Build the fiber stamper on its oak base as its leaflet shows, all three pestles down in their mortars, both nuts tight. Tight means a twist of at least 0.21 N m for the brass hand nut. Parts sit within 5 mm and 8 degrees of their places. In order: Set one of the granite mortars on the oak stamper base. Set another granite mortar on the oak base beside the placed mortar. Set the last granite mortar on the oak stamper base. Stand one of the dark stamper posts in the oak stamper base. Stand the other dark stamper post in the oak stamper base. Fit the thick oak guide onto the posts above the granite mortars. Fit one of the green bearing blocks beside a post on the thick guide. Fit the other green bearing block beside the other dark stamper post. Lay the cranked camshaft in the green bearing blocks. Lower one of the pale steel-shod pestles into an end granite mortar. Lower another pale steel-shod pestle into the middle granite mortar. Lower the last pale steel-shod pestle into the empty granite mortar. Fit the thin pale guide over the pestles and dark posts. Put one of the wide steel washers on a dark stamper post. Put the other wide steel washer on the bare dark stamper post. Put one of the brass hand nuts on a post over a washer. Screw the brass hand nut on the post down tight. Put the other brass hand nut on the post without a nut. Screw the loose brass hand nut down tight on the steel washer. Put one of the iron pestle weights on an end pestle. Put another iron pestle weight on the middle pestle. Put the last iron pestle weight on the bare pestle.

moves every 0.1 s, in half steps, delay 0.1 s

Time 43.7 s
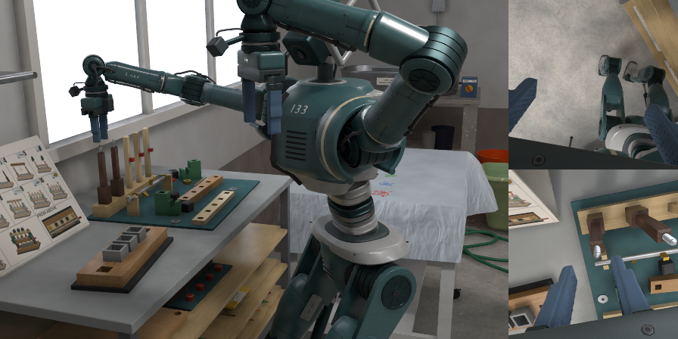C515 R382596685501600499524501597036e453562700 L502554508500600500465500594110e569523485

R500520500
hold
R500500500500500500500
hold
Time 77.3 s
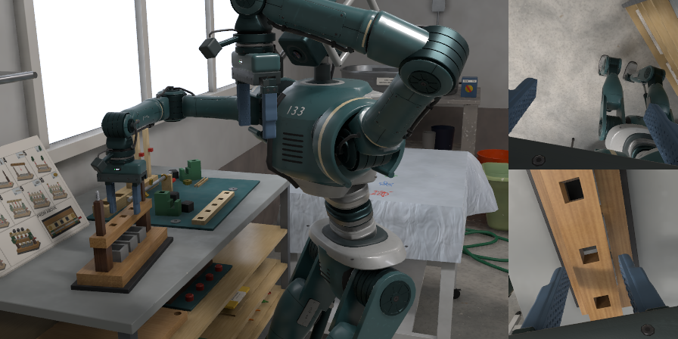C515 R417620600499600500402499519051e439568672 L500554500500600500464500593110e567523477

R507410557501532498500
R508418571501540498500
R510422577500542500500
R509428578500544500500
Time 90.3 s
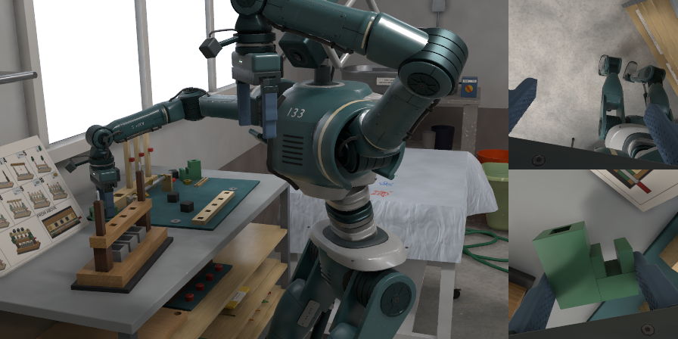C515 R390641655500600501444499583073e452571695 L500553500500600500464500593110e567524477

R508502486498428499500e498492499
R508508486500428500500
R510518487500432500500
R506538490500450500500
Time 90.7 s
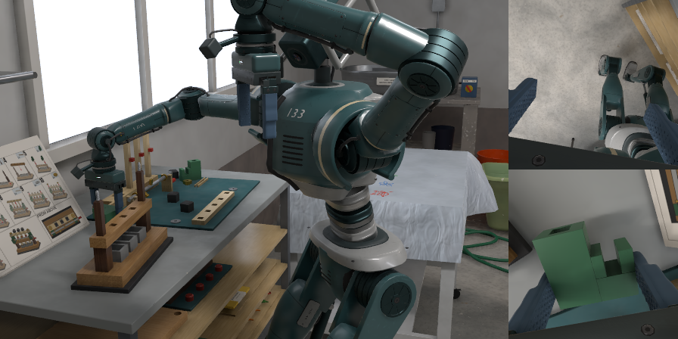C515 R392643651500600500407500536073e452571695 L500554500500600500464500593110e567524477

R504556493500472500500
R502550497500488500500
R500530500
R500512500
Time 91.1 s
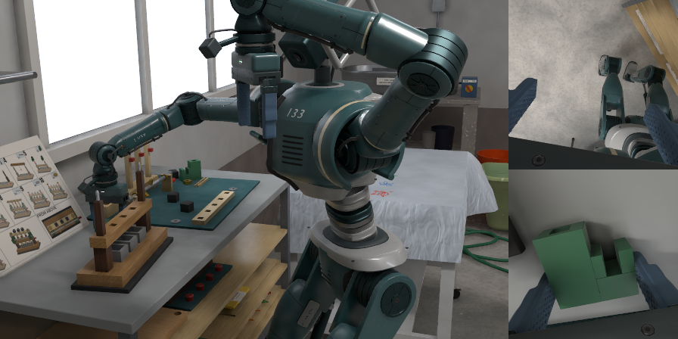C515 R393652650500600501403500524073e451574693 L500554500500600500464500593110e567524477

hold
hold
R502506501499500497517
hold
hold
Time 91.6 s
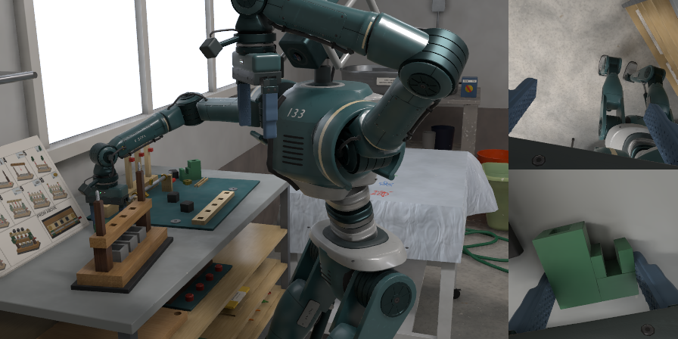C515 R393653650499600500403499524074e451574693 L500554500500600500464500593110e567524477

R500500500500500500500
hold
R499500502508500498500
R499500502516500495500
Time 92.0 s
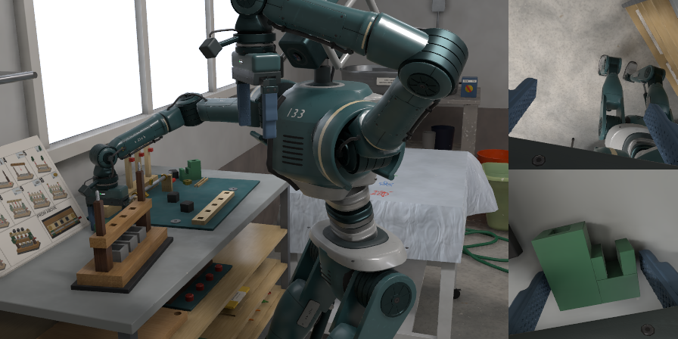C515 R393653650500600500403500524090e451575693 L500554500500600500464500593110e567524477

R500500500521500496500
R501500503521500496500
R501498503522500494500
R501500503522500494500
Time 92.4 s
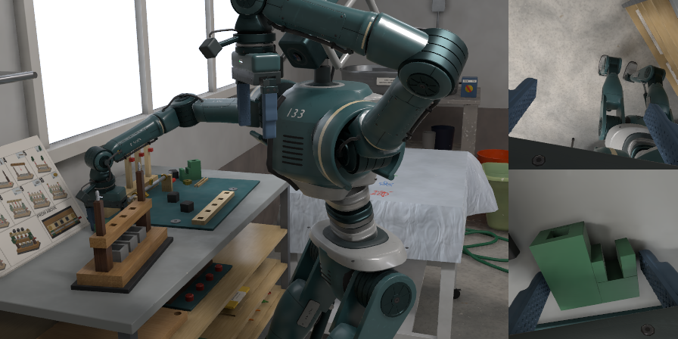C515 R393653651503599514403500524090e447574688 L500554500500600500464500593110e567524477

R502500501521500496500
R501500503521500496500
R501498503522498494500
R500500500522500494500
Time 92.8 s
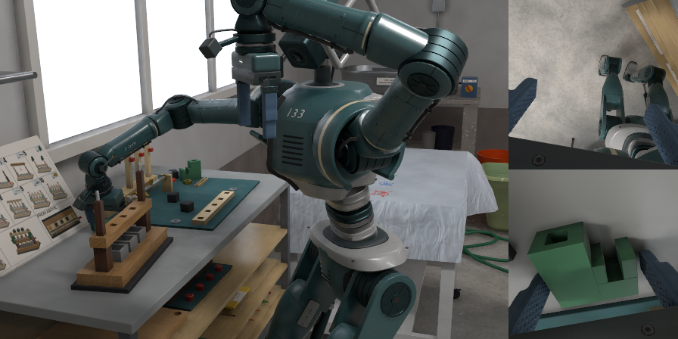C515 R393653651508595531403500524090e442575679 L500553500500600500464500593110e567524478

R500498500521500496500
R501498503521500496500
R501500503519500495500
R500500500516500495500
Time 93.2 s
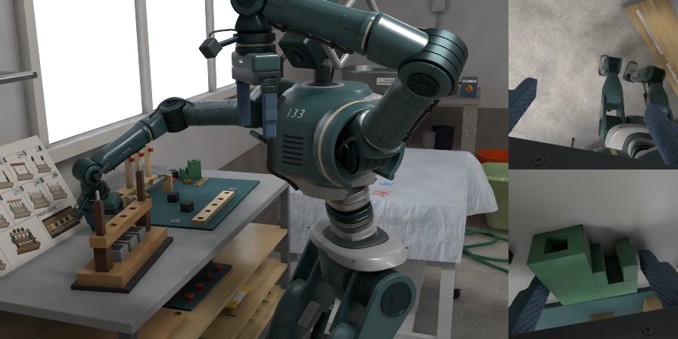C515 R393653652511589544403500524090e440575673 L500554500500600500464500593110e567524478

R500500500513500498500
R500500500510500499500
R500502500508498498500
R500502500508498498500
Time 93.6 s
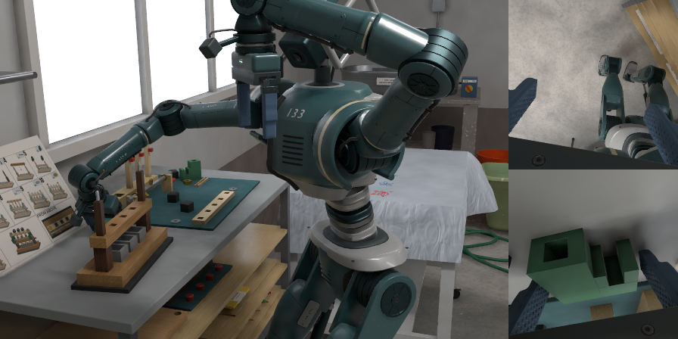C515 R393653652513583554403500524090e438577667 L500553500500600500464500593110e567524477

hold
hold
hold
R500500500500500500473
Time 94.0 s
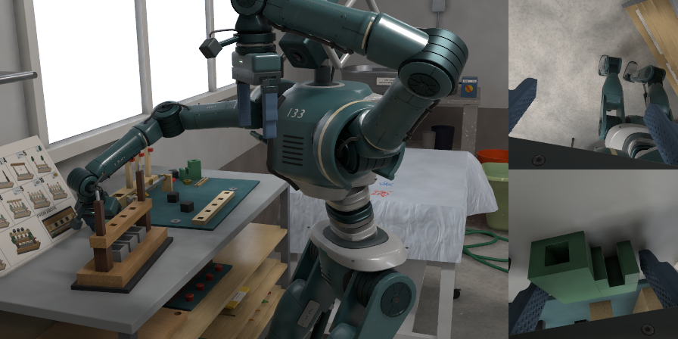C515 R393653652513582556403500523090e438577666 L500554500500600500464500593110e567524477

hold
hold
hold
hold
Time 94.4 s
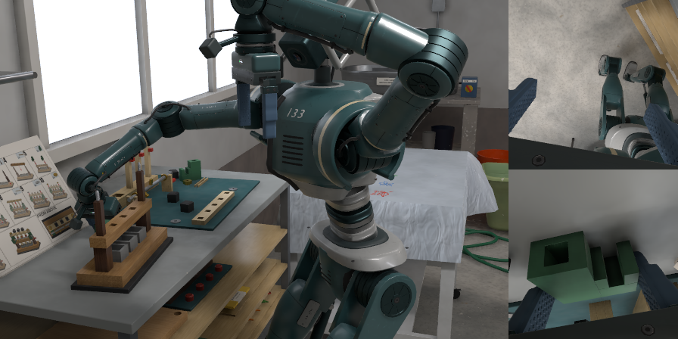C515 R393653652513582556403500523074e438577666 L500554500500600500464500593110e567524477

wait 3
R500474500
R498450499496500500500
R496454491479502504500
R495476484461502508500
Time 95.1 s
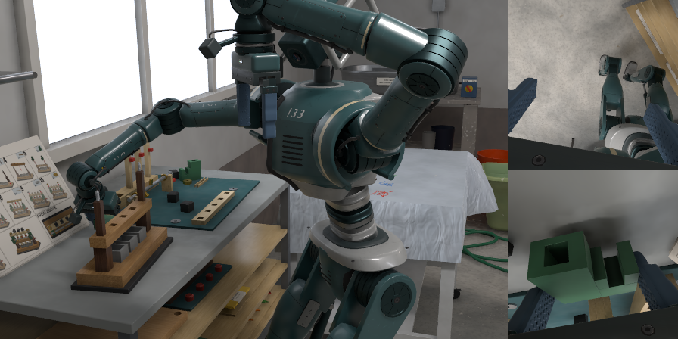C515 R393648651513582555403500523073e438574668 L500554500500600500464500593110e567524478

R494494478453502510500
R492502477450502511500
R493504475449502513500
R493502475449502513500e536500562
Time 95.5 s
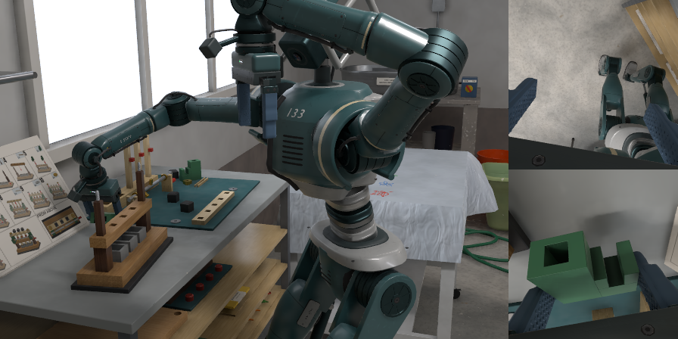C515 R392645647506598521403501524073e445572684 L500554500500600500464500593110e567524477

R495500476449502513500e537502557
R493498475449500513500
R492498477449500513500
R492498477449502513500
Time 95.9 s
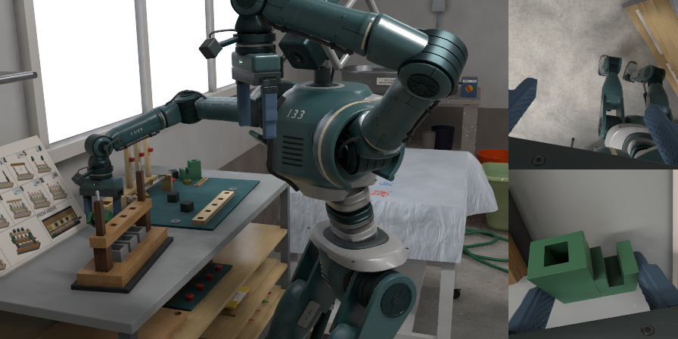C515 R390645642497599488403500524073e451573693 L500554500500600500464500593110e567524478

R492496477449502513500
R493494475449500513500
R495494476449500513500
R494492478449502513500
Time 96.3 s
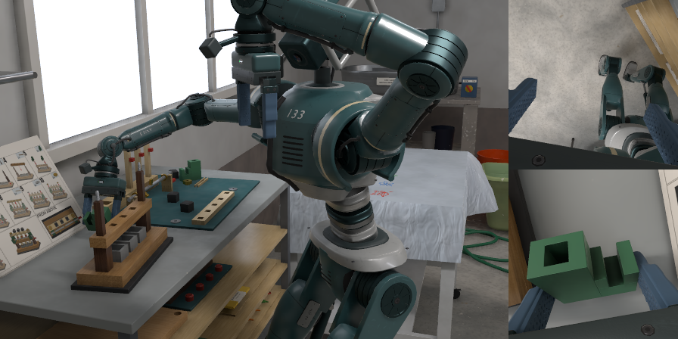C515 R389644637488587452403501525073e458577701 L500553500500600500464500593110e567524478

R493492480452502512500
R494496483455502511500
R497516489467502509500
R498534495484500505500
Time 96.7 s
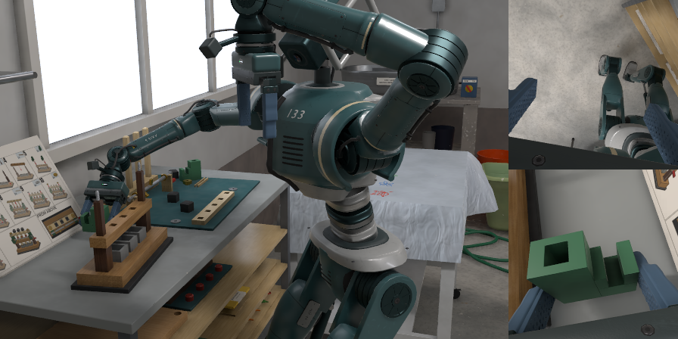C515 R388643632481563425403501526073e462582704 L500554500500600500464500593110e567524478

R500526496495500502500
R501510498
hold
hold
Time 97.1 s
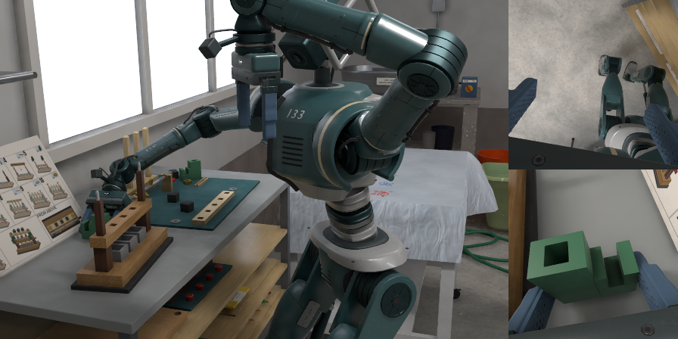C515 R387648632479557421404501526073e462586703 L500554500500600500464500593110e567524478

R498504499
R498510499
R497512496501498503500
R497510496
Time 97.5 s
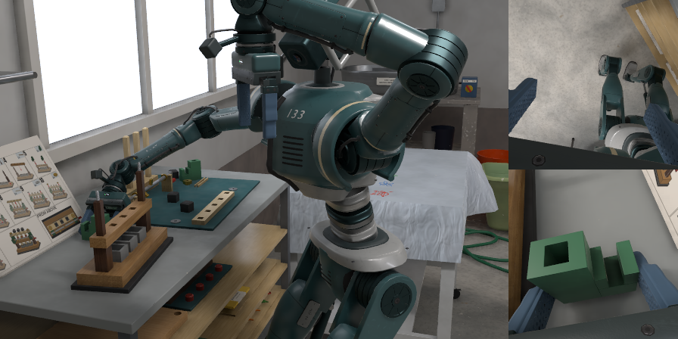C515 R387649631479557421404501526073e462586703 L500554500500600500464500593110e567524478

R499506497
hold
hold
R502500501500500500516
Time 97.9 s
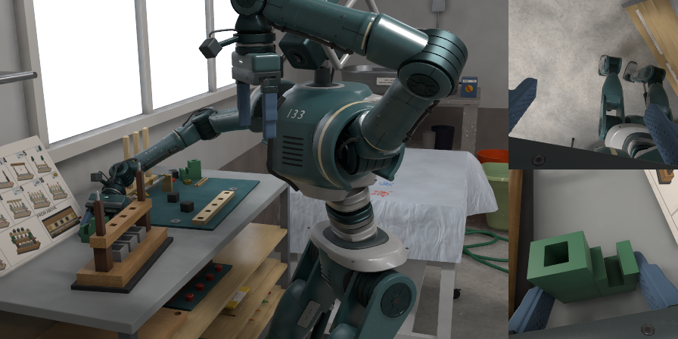C515 R387651631479557421403499526073e461587702 L500554500500600500464500593110e567524478

hold
hold
hold
R501494510
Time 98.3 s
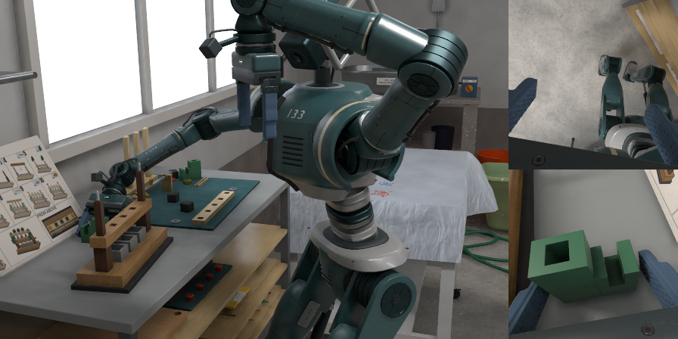C515 R387651631479557421403499526089e462587702 L500554500500600500464500593110e567524478

R506482526
R509466537
R510456535
R508442527503500499500
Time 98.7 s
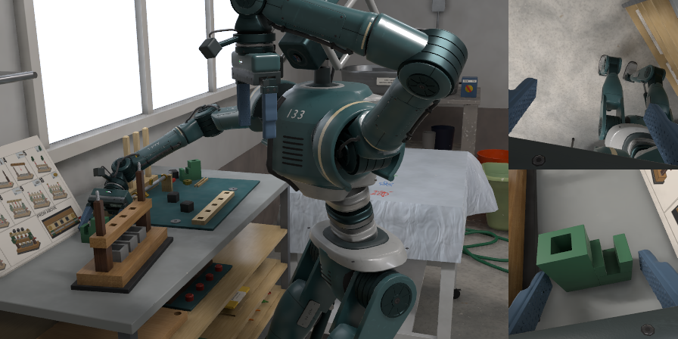C515 R388647636479557421403499526089e464585705 L500554500500600500464500593110e567524478

R505422512506500497500
R502434501520500493500
R503472495536498488500e486472492
R503502495549500486500
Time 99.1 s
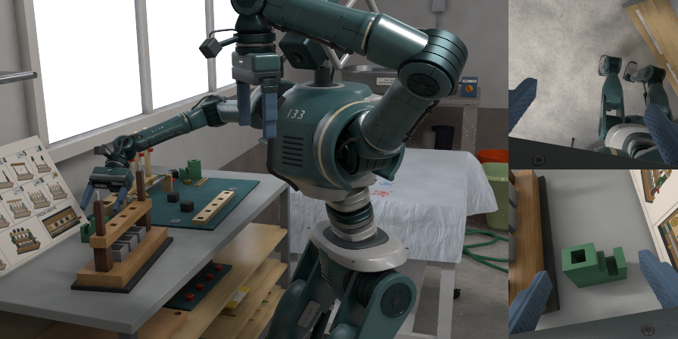C515 R389632639481566428403500526089e466577708 L500553500500600500464500593110e567524478

R504510497554500487500
R504510500554500485500
R502508501554500485500
R502506501554502487500
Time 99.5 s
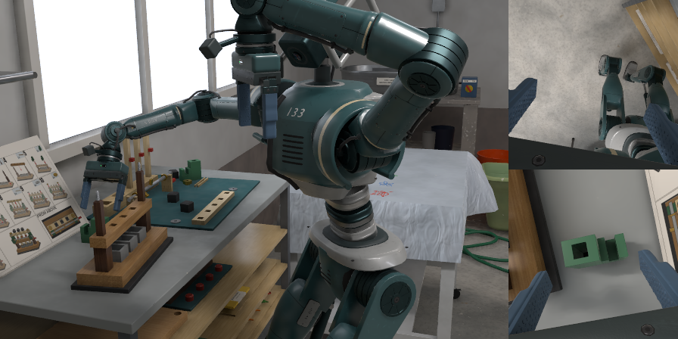C515 R390634639490591459403500525089e458574701 L500554500500600500464500593110e567524477

R504504500554500487500
R504506500548500488500
R503514499534500492500
R502516501521500496500
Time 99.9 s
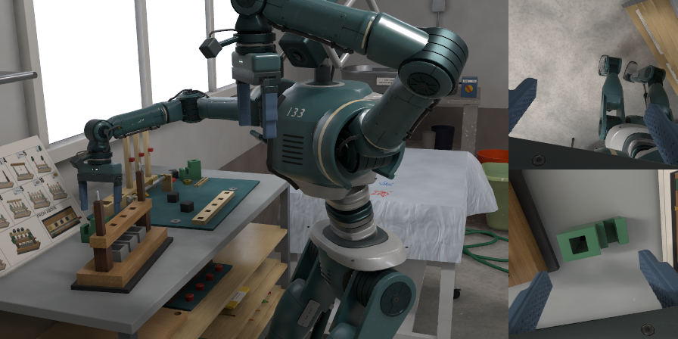C515 R391635639498600491403500526089e450572692 L500554500500600500464500593110e567524477

hold
hold
hold
R501478498500514500461
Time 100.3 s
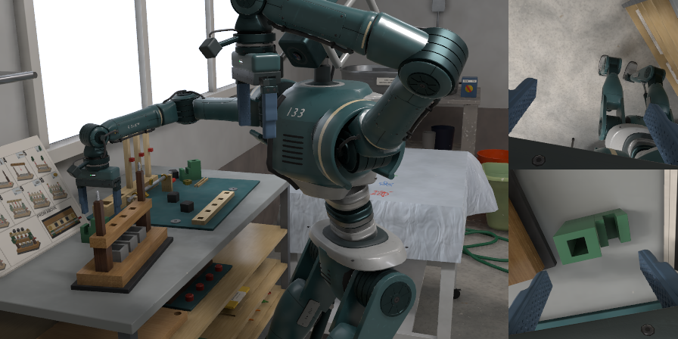C515 R391637639499600500403499526089e448572688 L500554500500600500464500593110e567524477

R500456496500530500500
R499456493500550500500e495480497
R499472490500566500500e497484494
R500482488500574500500
